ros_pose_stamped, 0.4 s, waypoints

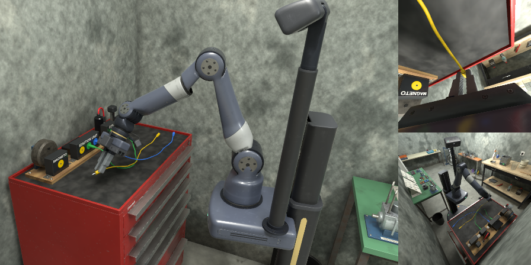R 565 138 82, 32 53 -79, -86 52 0, 10. Base. Camera 118 1097 695, 10 -91 -41, -99 -15 8
pose: {position: {x: 0.5648, y: 0.1385, z: 0.0819}, orientation: {x: -0.465, y: 0.823, z: 0.159, w: 0.285}}
gripper: {position: 0.0102}
base: {forward: 0.0000, left: 0.0000, turn_left: 0.000}

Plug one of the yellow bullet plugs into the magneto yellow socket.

pose: {position: {x: 0.5796, y: 0.1331, z: 0.0986}, orientation: {x: -0.332, y: 0.886, z: 0.113, w: 0.304}}
gripper: {position: 0.0000}
base: {forward: 0.0002, left: 0.0000, turn_left: 0.000}
